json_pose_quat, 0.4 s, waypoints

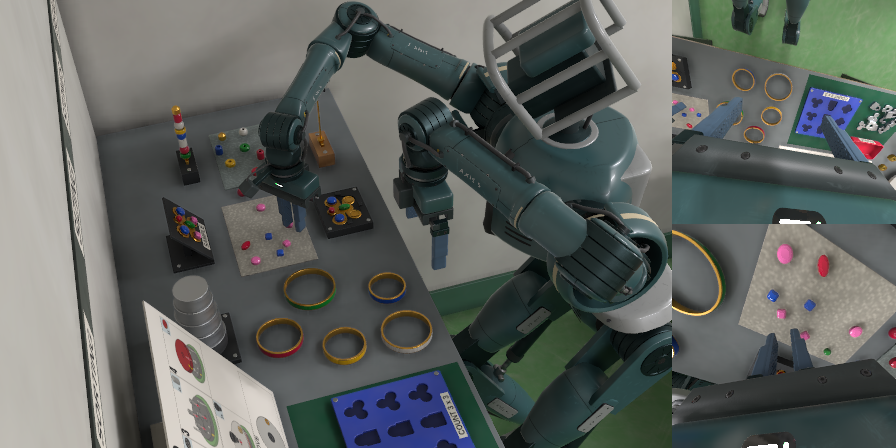R 477 -163 44, -1 1 -100, 63 -77 -1, 19. L 324 138 230, 0 0 -100, 0 100 0, 110. Base. Camera 675 1144 1227, -15 -72 -67, -96 26 -6
{"right": {"position": [0.477, -0.163, 0.044], "rotation": [0.005, -0.942, -0.336, 0.005], "gripper": 0.019}, "left": {"position": [0.324, 0.138, 0.230], "rotation": [0.000, 0.000, 1.000, 0.000], "gripper": 0.110}, "base": [0.000, 0.000, 0.000]}

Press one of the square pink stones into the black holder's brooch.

{"right": {"position": [0.497, -0.149, 0.032], "rotation": [0.001, -0.973, -0.231, 0.001]}}
